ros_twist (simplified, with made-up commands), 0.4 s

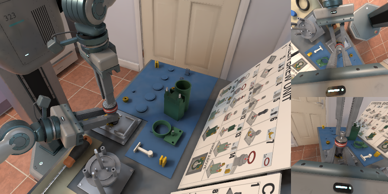R 485 -80 55, 39 86 -34, 91 -42 0, 29. L 486 -79 130, 0 0 -100, -91 41 0, 18. Camera 808 -386 538, -38 61 -70, 87 49 -4

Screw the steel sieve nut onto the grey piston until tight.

right_twist: {linear: {x: 0.000, y: 0.000, z: 0.000}, angular: {x: 0.00, y: 0.00, z: 0.00}}
right_gripper: {position: 0.020}
left_twist: {linear: {x: 0.001, y: -0.001, z: -0.012}, angular: {x: 0.00, y: 0.00, z: 0.00}}
left_gripper: {position: 0.009}
